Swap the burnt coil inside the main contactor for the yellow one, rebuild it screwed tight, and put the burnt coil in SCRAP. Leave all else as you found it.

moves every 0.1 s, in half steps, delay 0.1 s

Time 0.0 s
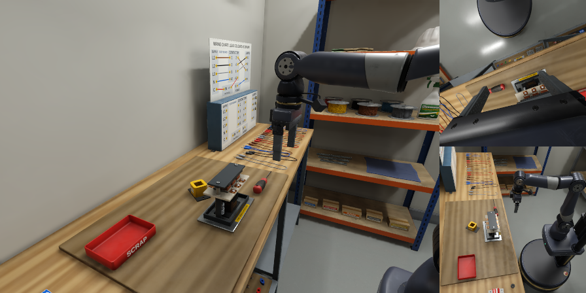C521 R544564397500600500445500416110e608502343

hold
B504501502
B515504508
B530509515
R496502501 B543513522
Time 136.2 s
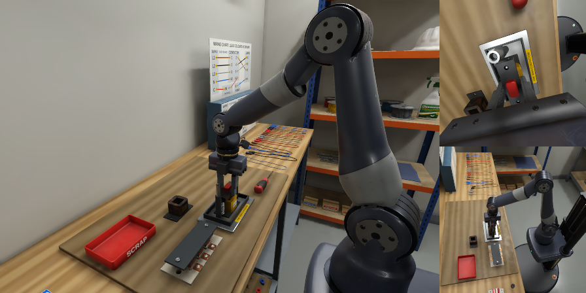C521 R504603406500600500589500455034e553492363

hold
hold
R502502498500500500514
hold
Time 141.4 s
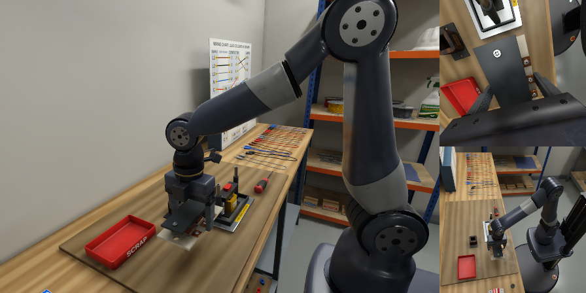C521 R481589362500600500589500455088e554489346

R546458587
R558480613
R563494622
R563498618
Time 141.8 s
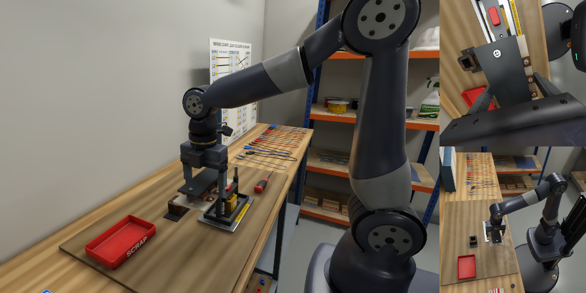C521 R490582379500600499589500455088e560488348

R559498609
R549498593
R531506560
R517516531
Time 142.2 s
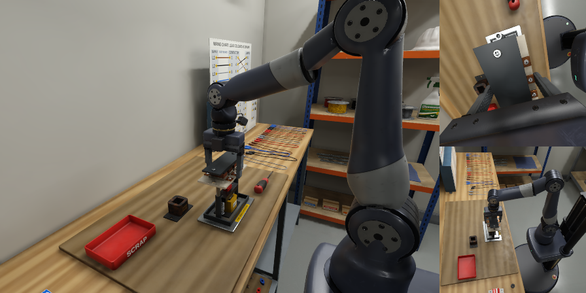C521 R503582404500600499589500455088e561488355

R506512511
hold
hold
hold
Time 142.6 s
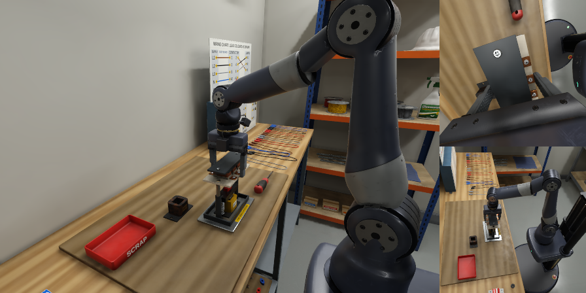C521 R504585407500600500589500455088e560489356

hold
R500502498
R500506498
R500506498
R500506498
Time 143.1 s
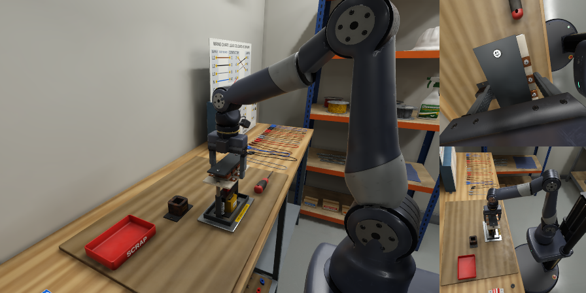C521 R504586406500600500589500455088e560489356

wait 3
R500502500
R498502502
R498502500
R498502498
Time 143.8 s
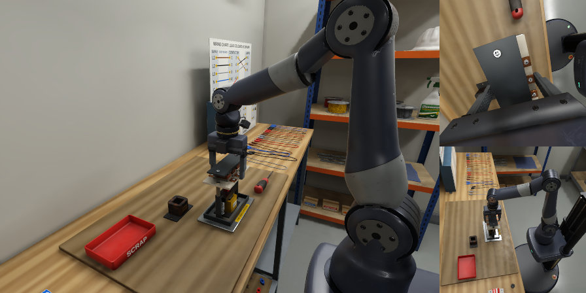C521 R503586406500600500589500455088e560489357

R501502496
R503502494
R505502497
R506502499
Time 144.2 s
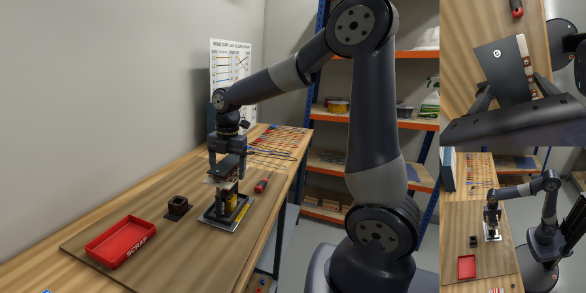C521 R503586406500600500589500455088e560489356

R506502501
R504502503
R499498504
R499496504
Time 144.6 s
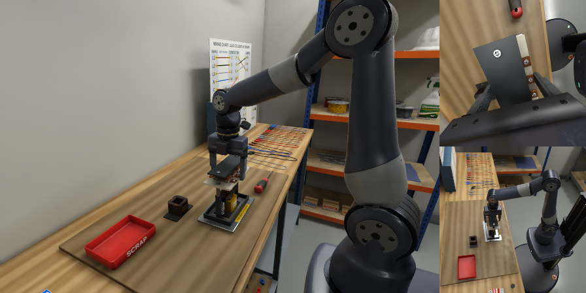C521 R504587406500600500589500455088e560489357

R497496504
R498494502
hold
R500494500
hold
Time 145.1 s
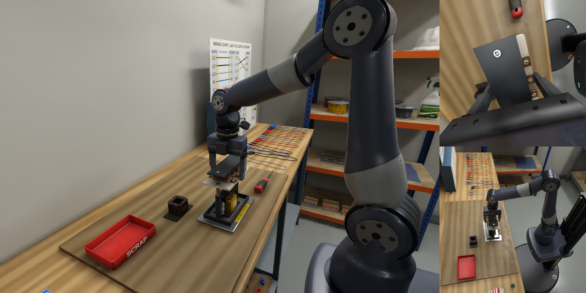C521 R504587406501600500589499455088e559489357

hold
hold
R500508500
R500520500
R502526500
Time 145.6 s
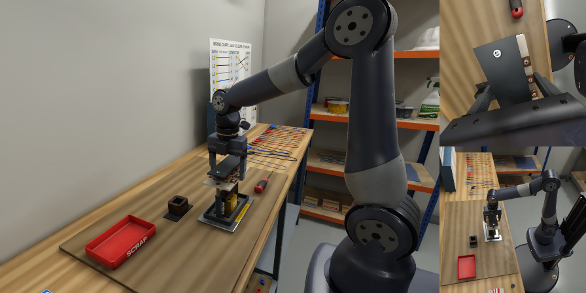C521 R504589406500600500589500455088e559489358

R502522500
R502518500
R500512500
R500510500
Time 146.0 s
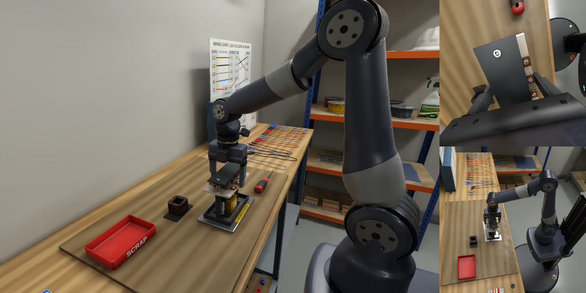C521 R504594406500600500589500455088e557490359

R500508500
hold
hold
hold
R500496500
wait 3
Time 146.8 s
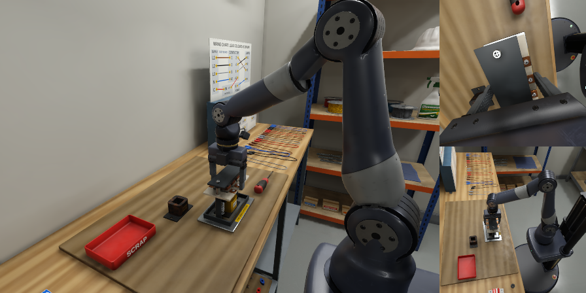C521 R504595406500600500589500455088e556490360

hold
hold
hold
hold
R502500500500500500514
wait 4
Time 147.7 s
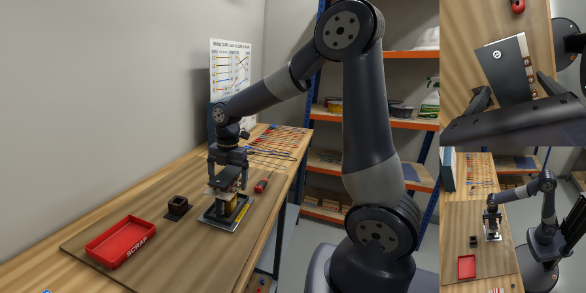C521 R504595406500600500589500455102e556490360

hold
R500472500
R504442503
R518428515
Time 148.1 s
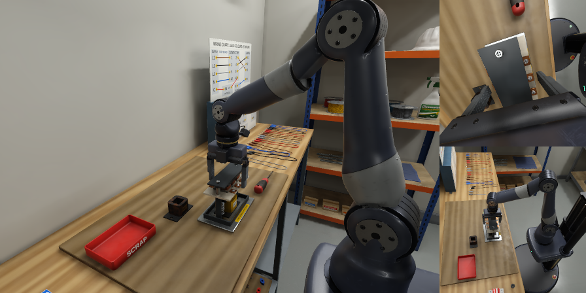C521 R503591406500600500589500455102e557490359

R535434534500500502460
R559460561500500500460
R579488584500500500460
R589506596500500500463
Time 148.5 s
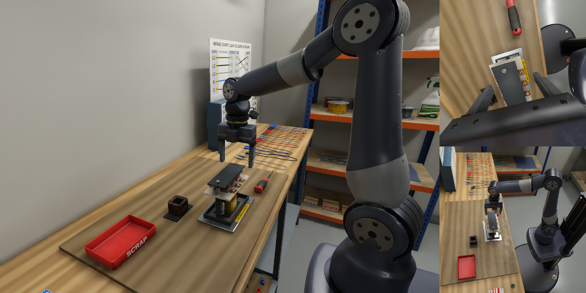C521 R515580419499600500589500455080e564488358

R595514599
R590526594500498498500
R577540582
R554564556
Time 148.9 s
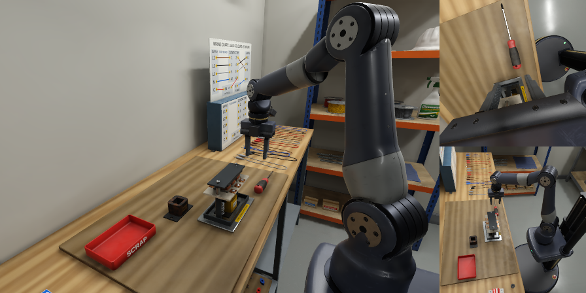C521 R534586439500600499590500455052e566491370

R531580532
R512572512
R504550503
R500522500
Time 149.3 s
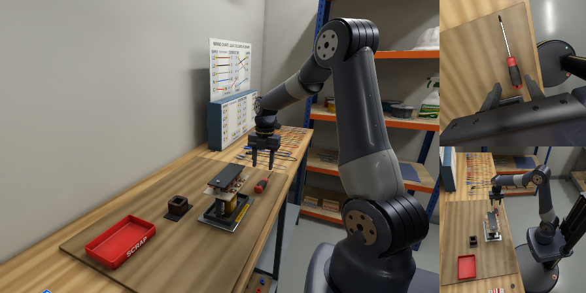C521 R538600444500600499590500456052e564495378

R500506498
R500500498
hold
hold
R496520489
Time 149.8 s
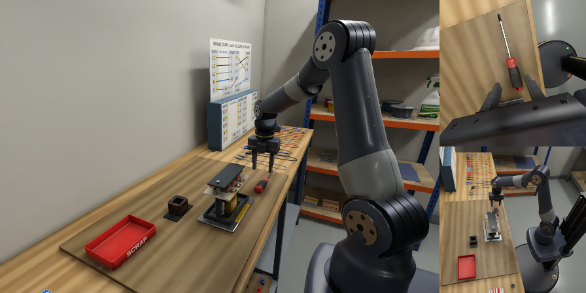C521 R538601443500600500590500456052e564495378

R492546476500502500500
R487564467
R486572465500502500500
R492558476
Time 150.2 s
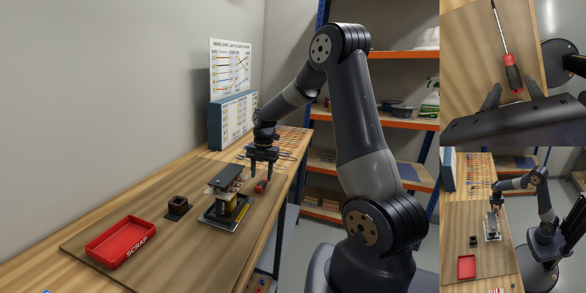C521 R536612438500600500589500455052e560497382

R496538487502502502500
R499518494
R500504498500500500500
hold
